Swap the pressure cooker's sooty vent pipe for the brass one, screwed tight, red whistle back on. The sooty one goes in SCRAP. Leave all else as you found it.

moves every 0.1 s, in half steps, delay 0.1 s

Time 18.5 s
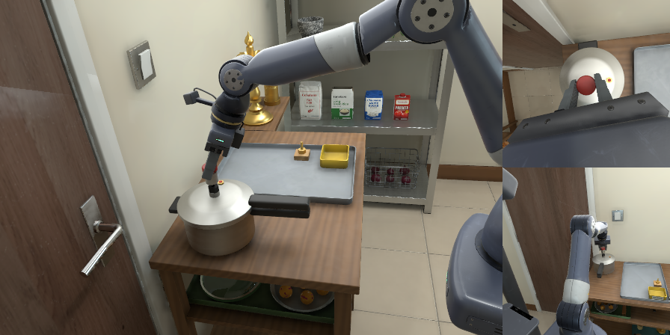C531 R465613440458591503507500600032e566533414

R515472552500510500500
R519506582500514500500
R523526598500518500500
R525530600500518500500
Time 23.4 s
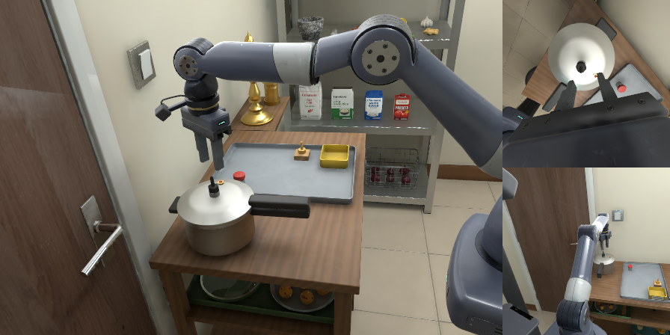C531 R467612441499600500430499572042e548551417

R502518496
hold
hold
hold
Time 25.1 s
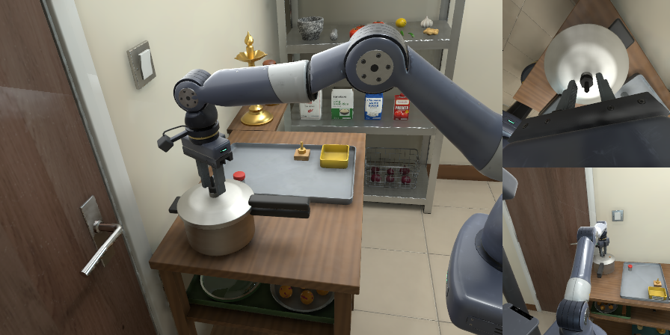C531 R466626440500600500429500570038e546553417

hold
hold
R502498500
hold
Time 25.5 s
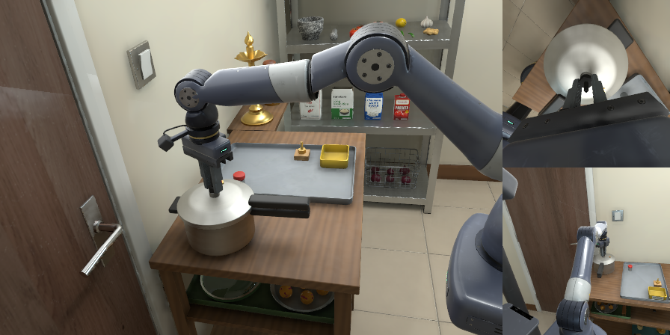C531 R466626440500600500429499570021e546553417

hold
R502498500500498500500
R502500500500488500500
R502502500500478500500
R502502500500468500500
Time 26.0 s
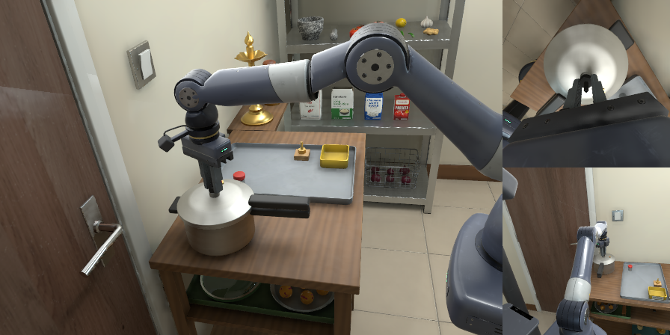C531 R466626440500600500424500564020e546553417

R502502500500462500500
R502500500500462500500
R502498500500464500500
R502498500500476500500
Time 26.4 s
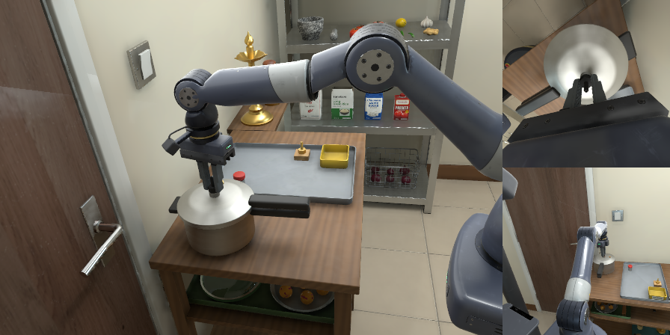C531 R466626440500600500409500542020e546553417

hold
hold
R502498500500454500500
R502498500500408500500
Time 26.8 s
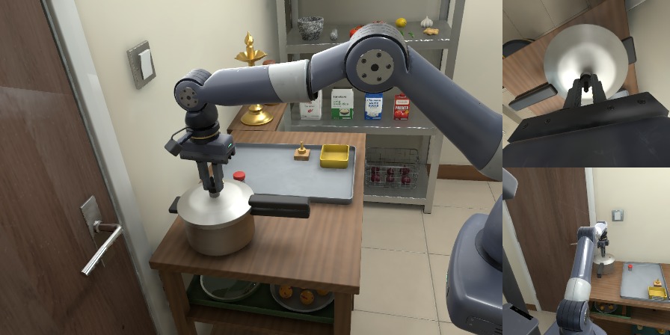C531 R466626440500600500403500526020e546553417

R502498500500390500500
R502498500500388500500
R502498500500388500500
R502498500500390500500
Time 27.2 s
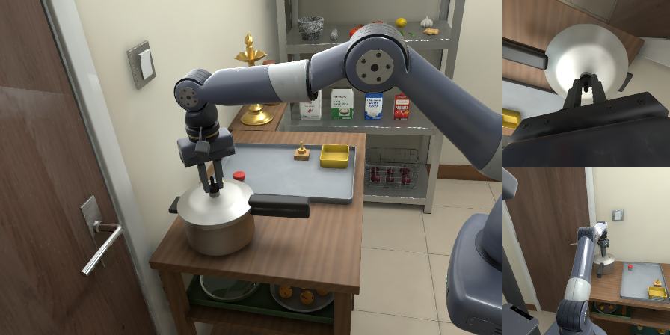C531 R466626440500600500416500446020e546553418

R502498498500390500500
R502498498500388500500
R502498498500388500500
R502498498500390500500
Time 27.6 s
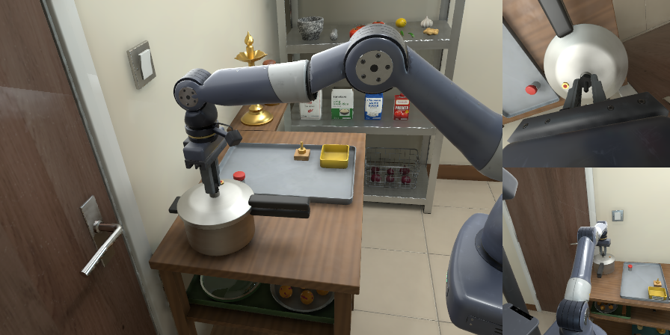C531 R466626440500600500484500401020e546553418

R502498498500390500500
R502498498500388500500
R502498498500390500500
R502498498500388500500
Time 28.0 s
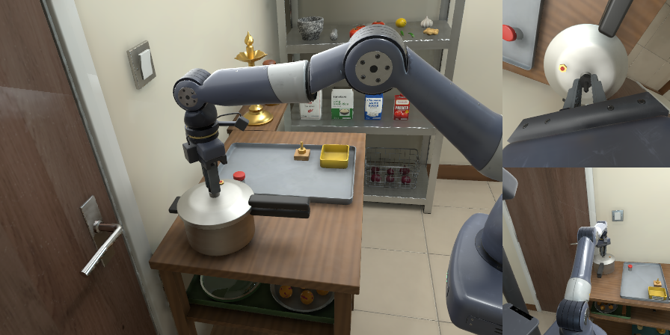C531 R466625440500600500562499422020e546553418

R502498498500388502500
R502498498500390502500
R502498498500396500500
R502498498500402500500
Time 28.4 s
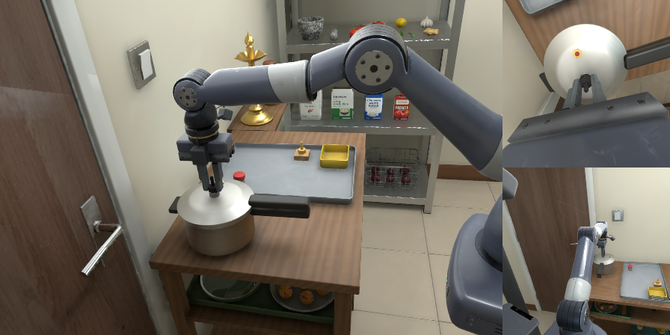C531 R466625440501600500600499491020e546553417

R502498498500404502500
R502498498500406502500
R502498498500406500500
R502498498500406500500
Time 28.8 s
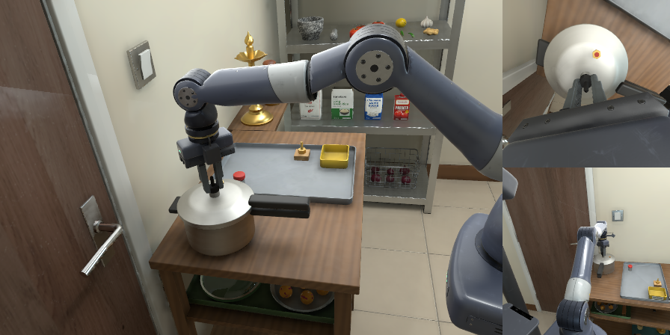C531 R466625440501600500581499558020e546553417

R502498498500416502500
R502498498500432500513
R502498498500462500500
R502498500500486502500
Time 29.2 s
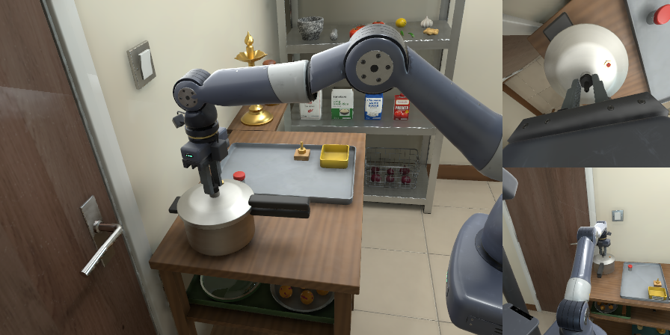C531 R466626440501600500545499590033e546553417

hold
hold
hold
hold
R504498500500546500500
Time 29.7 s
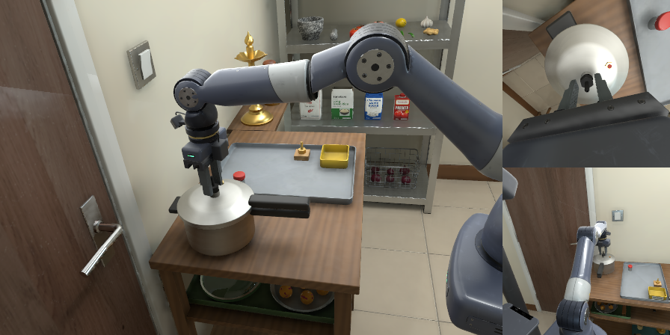C531 R466625440500600500544500590033e546553417

R504498500500592500500
R502498500498610500500
R502498502498610500500
R502500502500610500500
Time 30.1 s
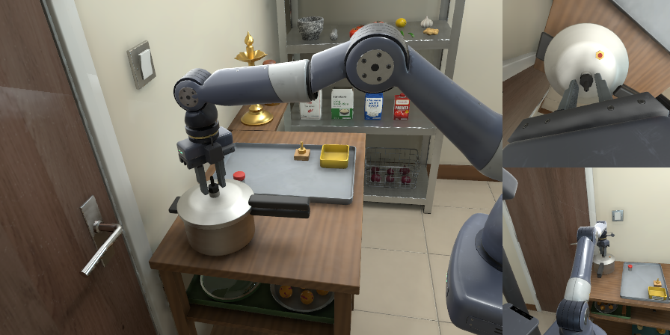C531 R466625440500600500594500535033e546553417

R502498500500610500500
R502498500500610500500
R504498500500610500500
R504498500500612500500
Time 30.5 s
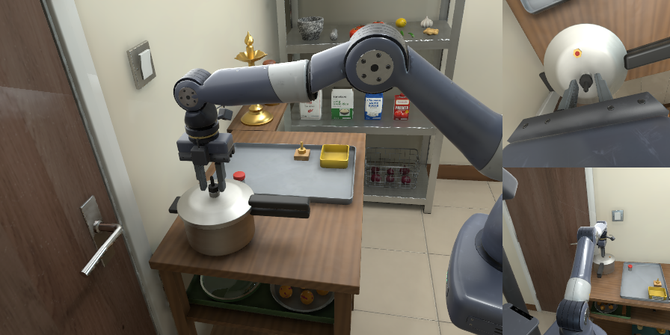C531 R466626440500600500589500455033e546553417

R502498500500612500500
R502498502500610500500
R502498500500612500500
R502498500500610500500
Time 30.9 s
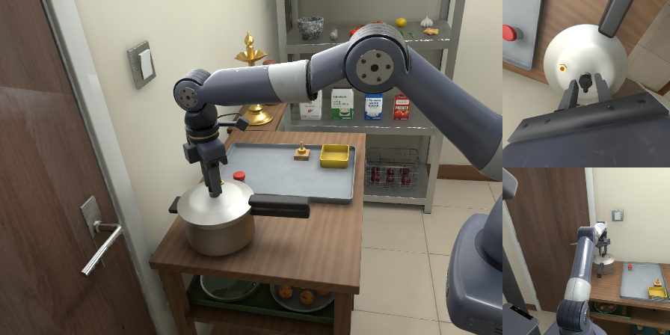C531 R466625440500600500525500403033e546553417

R502498500500610500500
R502498502500612500500
R504498502500612502500
R504498500500610502500
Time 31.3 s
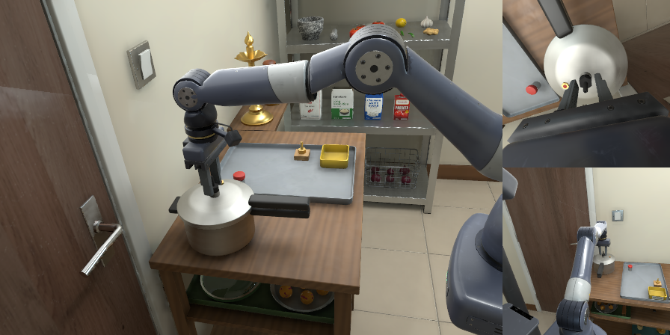C531 R466626440500600500446500416033e546553417

R502498500500612500500
R502498500500612500500
R502498500500610500500
R502496500500612502500
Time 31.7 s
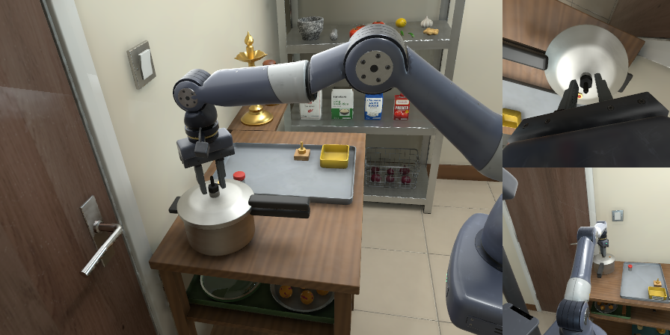C531 R466625440500600500401500484033e546553417

R502498500500610502500
R504498500500610500500
R504498502498604500500
R502500502500586500500
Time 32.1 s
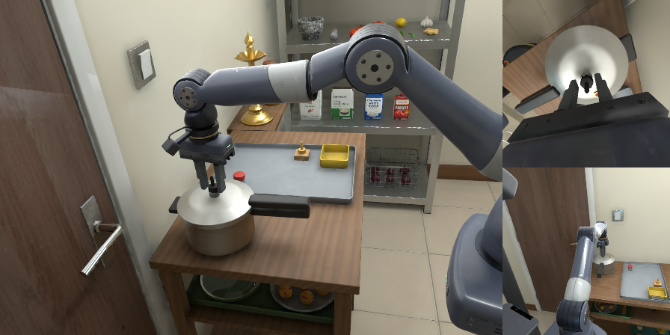C531 R466625440500600500421500561033e546553417

R502498500500566500467
R502498500500538500500
R502498500500514502500
R504498500
